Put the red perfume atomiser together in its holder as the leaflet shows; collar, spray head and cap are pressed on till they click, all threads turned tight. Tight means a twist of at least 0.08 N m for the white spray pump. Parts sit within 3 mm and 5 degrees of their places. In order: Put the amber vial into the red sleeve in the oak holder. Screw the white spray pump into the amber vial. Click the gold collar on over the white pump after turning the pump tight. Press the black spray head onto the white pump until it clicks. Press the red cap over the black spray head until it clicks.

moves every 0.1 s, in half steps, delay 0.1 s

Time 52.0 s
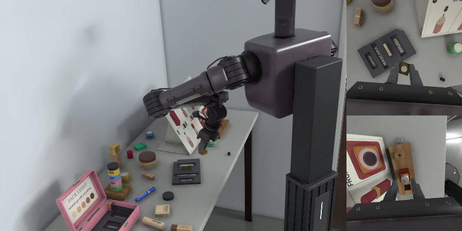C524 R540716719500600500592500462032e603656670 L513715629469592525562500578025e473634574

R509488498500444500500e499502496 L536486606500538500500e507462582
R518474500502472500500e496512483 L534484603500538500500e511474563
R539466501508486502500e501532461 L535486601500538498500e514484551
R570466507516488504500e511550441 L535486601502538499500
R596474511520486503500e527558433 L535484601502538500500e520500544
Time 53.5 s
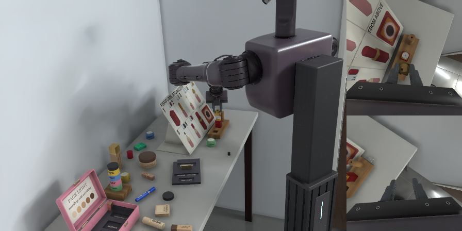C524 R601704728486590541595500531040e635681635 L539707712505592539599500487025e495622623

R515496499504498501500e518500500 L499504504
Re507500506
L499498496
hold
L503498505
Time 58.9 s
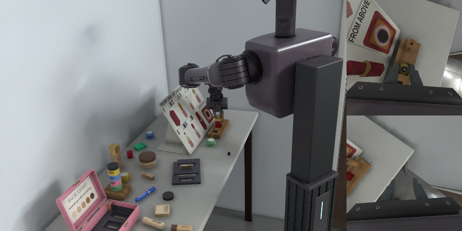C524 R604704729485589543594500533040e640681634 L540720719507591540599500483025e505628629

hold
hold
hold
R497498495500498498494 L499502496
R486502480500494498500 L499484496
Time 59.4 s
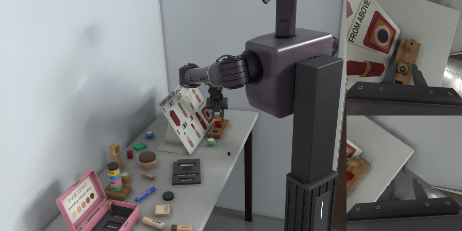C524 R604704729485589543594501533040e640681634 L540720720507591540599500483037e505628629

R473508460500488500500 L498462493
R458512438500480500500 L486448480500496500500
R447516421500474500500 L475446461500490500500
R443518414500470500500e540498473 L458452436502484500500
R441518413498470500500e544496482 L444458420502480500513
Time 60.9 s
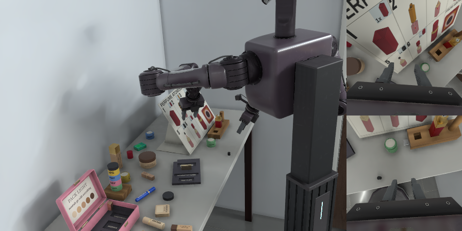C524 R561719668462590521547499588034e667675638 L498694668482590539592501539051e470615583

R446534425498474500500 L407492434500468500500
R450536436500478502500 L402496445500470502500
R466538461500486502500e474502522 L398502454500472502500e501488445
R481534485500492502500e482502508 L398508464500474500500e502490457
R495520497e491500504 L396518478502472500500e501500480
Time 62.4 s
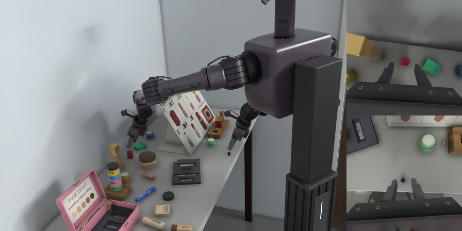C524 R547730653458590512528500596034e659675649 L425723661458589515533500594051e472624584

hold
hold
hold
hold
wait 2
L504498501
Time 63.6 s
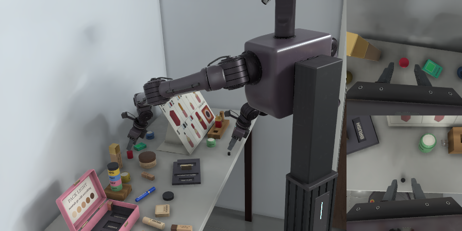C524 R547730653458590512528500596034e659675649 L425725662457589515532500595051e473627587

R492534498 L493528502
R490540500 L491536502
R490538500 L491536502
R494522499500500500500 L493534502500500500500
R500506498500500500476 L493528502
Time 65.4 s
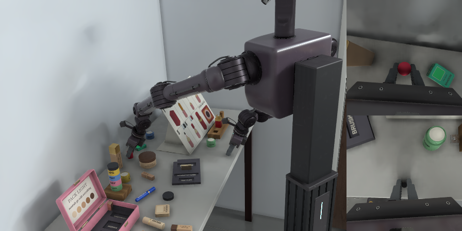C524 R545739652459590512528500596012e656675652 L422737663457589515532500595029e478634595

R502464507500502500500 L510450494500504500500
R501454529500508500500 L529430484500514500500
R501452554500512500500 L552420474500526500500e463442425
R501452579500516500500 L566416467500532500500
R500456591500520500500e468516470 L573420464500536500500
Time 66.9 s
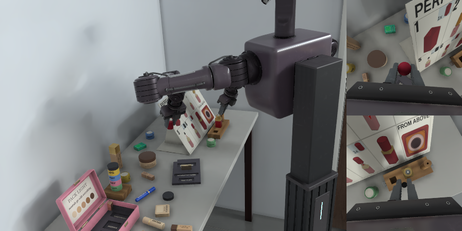C524 R543711713468591528567501574012e632677650 L480695654478589540588500547029e468612558

R503502513502502500500 L597522549500518500500
L589532549500510500500
L565532539
L539524524e510512552
L518512509
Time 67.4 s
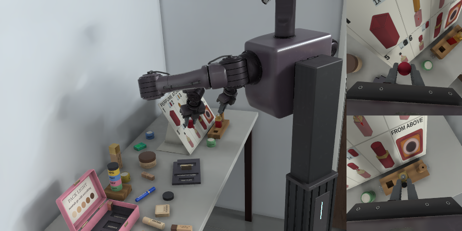C524 R543712716469590530568500573012e632676653 L502702667484589542593500536029e469617578

L506502501
hold
L502498499
hold
hold
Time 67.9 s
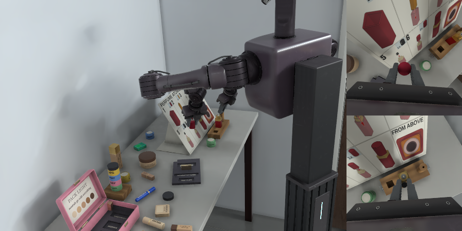C524 R543712716469590530568500573012e632676653 L503703667484589542593500536029e470618581

hold
R500498498
hold
hold
hold
R492498508
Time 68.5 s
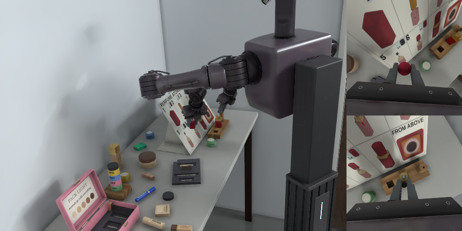C524 R543712716469590530568500573012e631676653 L503703667484589542593500536029e470618581

R482500516
R482504516
R489510512
R497514505
R502516500
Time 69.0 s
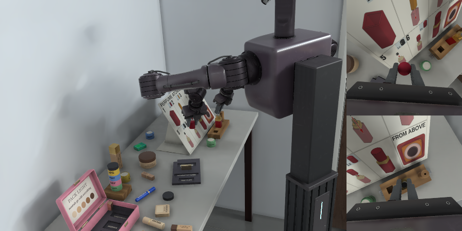C524 R539713720469590529569500573012e629674657 L503703667484589542593500536029e470618581

R504518499
R504518499
R504526499
R504532499
R504534499
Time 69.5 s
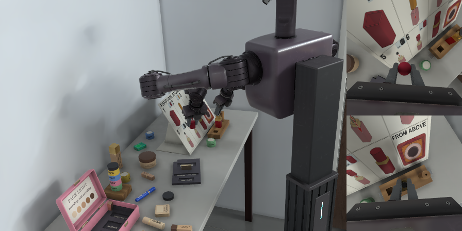C524 R538715720467589531569500573012e631674659 L503703667484589543593500536029e470618581

R506532499
R509522498
R509514496
R507504498
R505498497
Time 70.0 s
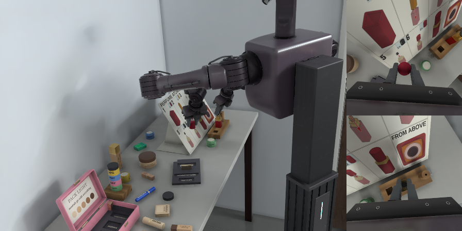C524 R539715720468590530568500573012e631674659 L503703667484589542593500536029e470618582

R505496497
hold
hold
hold
hold
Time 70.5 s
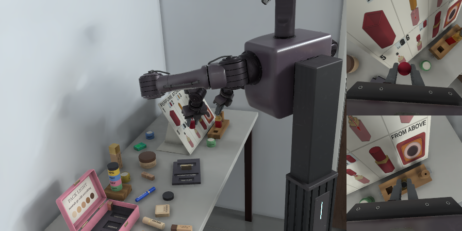C524 R539715720469590529568500573012e630674659 L503703667484589542593500536029e470618581

hold
R502496499
R502494499
R502502499
R502510499
R502514499
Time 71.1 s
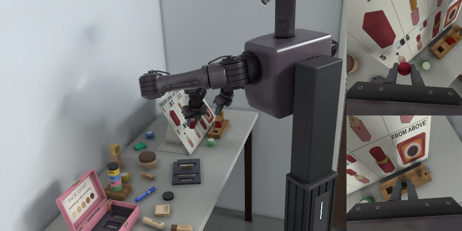C524 R539715720469590530569500573012e630674658 L503703667484589542593500536029e470618581

R502516499
R502518499
R502520500
R502526500
R502532499
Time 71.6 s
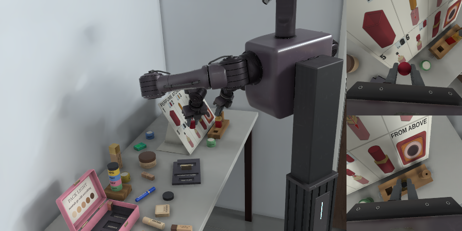C524 R539716720468590530569500573012e631673660 L503703667484589542593500536029e470618582

R504532499
hold
hold
R504520499e496502493
R505508497
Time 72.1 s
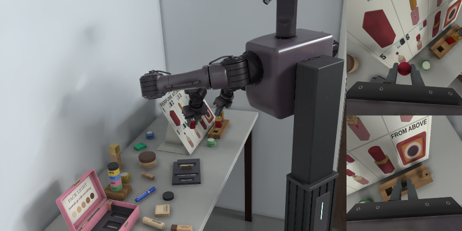C524 R539717720467589531568500573012e632673660 L503703667484589542593500536029e470618582

R505496497
R503486497
R503486497
R503490497500500500500
hold
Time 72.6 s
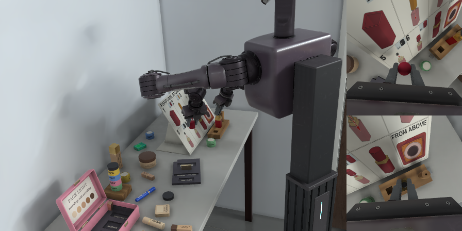C524 R539715720469590529568500573012e630674658 L503703667484589542593500536029e470618581

hold
hold
R502504499
R502510499500500500513
R504508499
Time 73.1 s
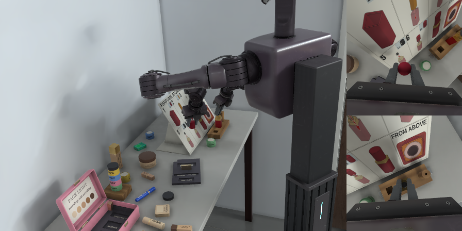C524 R539716720469590529569500573012e630674658 L503703667484589542593500536029e470618581

hold
hold
hold
hold
R502496499 L504498501
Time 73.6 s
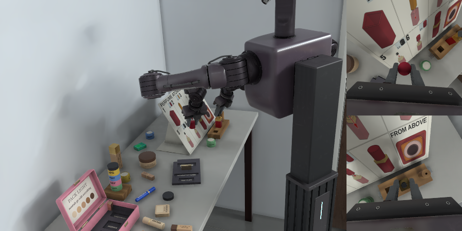C524 R539716720469590529569500573025e631674658 L503703667484589542593500536029e470618581

R502482499 L515500514500504500500
R504468499 L527500531500508500500
R520464501500504500500 L545500552500512500500
R542468504500510500500 L557500568500514500500
R570474509501516502500 L564502574500516502500
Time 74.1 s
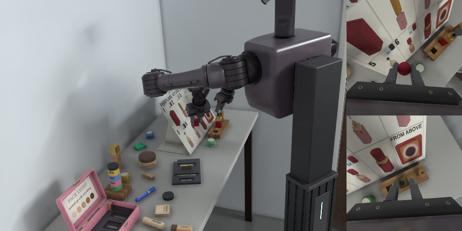C524 R542710720470590530570500571025e629674657 L510704676487589543595500530029e472619589

R592478512501520502515 L566502574500518502500
R602484513500520500500 L566500574502518500500
R602488513500520500500e519516455 L565500572502516499500
R600492512500522500500e521514456 L560502573500516500500
R600492510502522500500e520510462 L560504573500518500500
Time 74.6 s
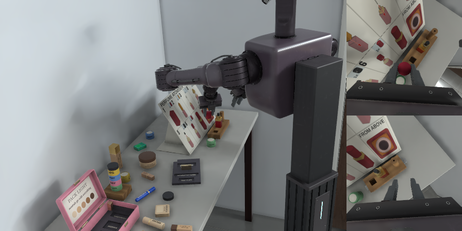C524 R564706723474590535581500559031e636679646 L526705695493589545599500516029e482622610

R602492513502522500500e516508467 L557506568502516500500
R602492513500522498500e508506467 L552510558502514500500
R598492512500522498500e503502472 L534512537500510500500
R593492508502520500500 L518512519
R573494506502516500500 L505506505
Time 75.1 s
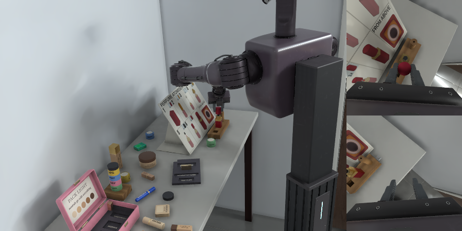C524 R595704728482589541592500539040e639681634 L540708713499589545600500502029e496623624

R549496504500512500500
R524498502
hold
hold
hold
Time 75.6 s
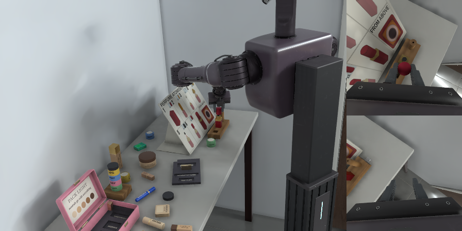C524 R604704729485589542594501533040e638682631 L540708713499589545600500502029e497624625

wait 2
L499500496
R497496495 L497500495
L497500495
hold
L499498496
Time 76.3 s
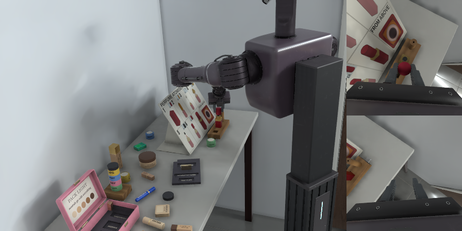C524 R603703728485589542594500533040e638682631 L540709713499589545600500502029e497624624

hold
L500498502504500499500
L501498513515500499500
L501502521523500499500
L501508521525500500500
L501514515518500500500
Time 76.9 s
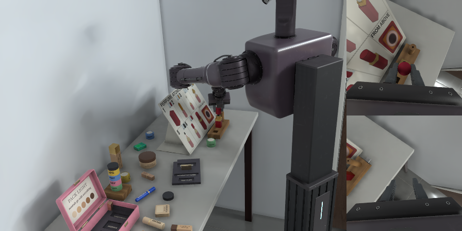C524 R603703728485589542594500533040e638682631 L540709716499584555600500502029e495625623

L499522504510500500500
L500522500
L500512502
L501502504496500499500
L499502504486500499500
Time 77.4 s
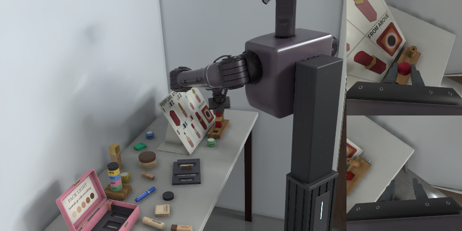C524 R603703728485589542594500533040e638682631 L540714718499580560600500502029e495629622

L500504500479498501500
L500504498482486500500
L501504496486474499500
L499504496490472500500
L499502496494478499500
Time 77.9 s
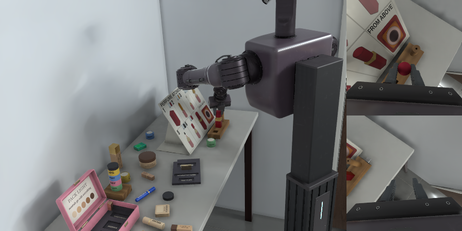C524 R604703728485589542594500533040e638682631 L540715719493588547599500515029e503629627

L499500496498488500500
hold
hold
L499506498
L499514498
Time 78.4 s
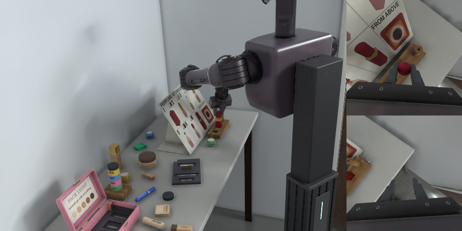C524 R603703728485589542594500533040e638682631 L540716719490589545597500523029e506630629

L500518498
L499518496
L499526498498500500500
L499532498
L499532498
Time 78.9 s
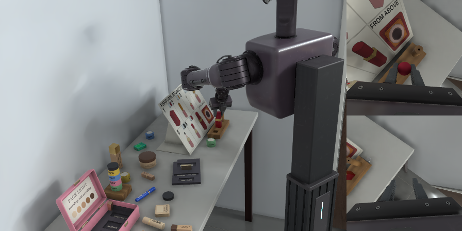C524 R604703728485589543594500533040e638682631 L540717719489588546597500523030e507631629

L497530495
L498520493
L498506493
L499496494
L500486492
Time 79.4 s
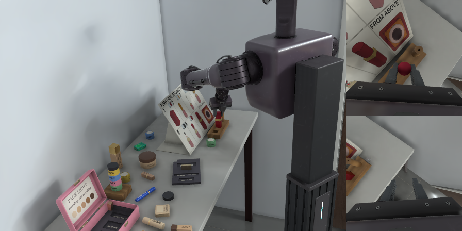C524 R603704729485589542594500533040e638682631 L540717720490589545597500523030e507631629

L500484492
hold
hold
R501498496
hold
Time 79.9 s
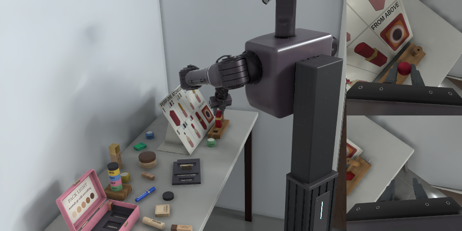C524 R604703728485589542594500533040e637682631 L540716719490589545597500523030e506630629

hold
L499504496
L499512496498500500513
hold
hold
hold
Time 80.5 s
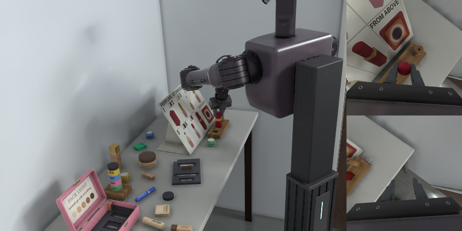C524 R604703728485589542594500533040e638682631 L540717719490589544597500523035e506631629

L501494496
L500480498
L499462498
L500448490
L503442480
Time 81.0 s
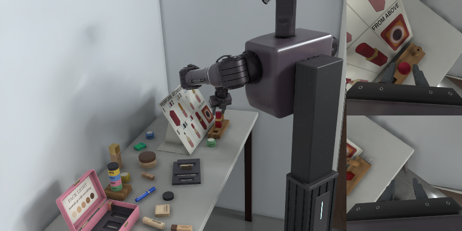C524 R604704728485589542594500533040e638682631 L540713719490589544597500523042e506629629

L505438462e473472491
L512436443500500500518e466472486
L515438432
L514446434
L511460445
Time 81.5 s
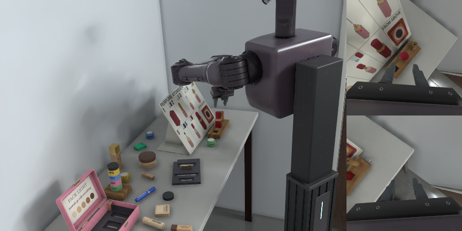C524 R604704728485589542594500533040e637682631 L543697708490589544597500522044e497622625

L507472463
L505486481
L502496492
hold
hold
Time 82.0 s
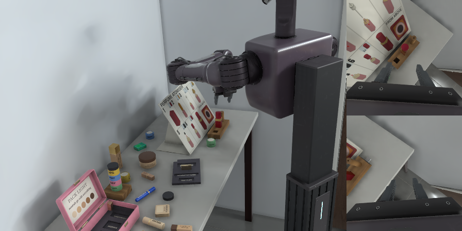C524 R604703728485589542594500533040e637682631 L544691700490589544597500523060e494620623

hold
hold
hold
hold
hold
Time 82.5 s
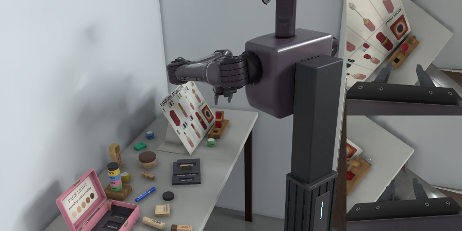C524 R604703728485589542594500533040e637682631 L544691700490589544597500523060e494620623

hold
hold
hold
hold
hold
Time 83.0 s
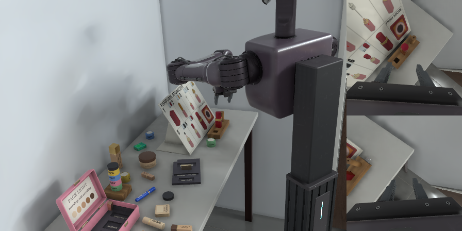C524 R604703728485589542594500533040e637682631 L544691700490589544597500523060e494620623

done
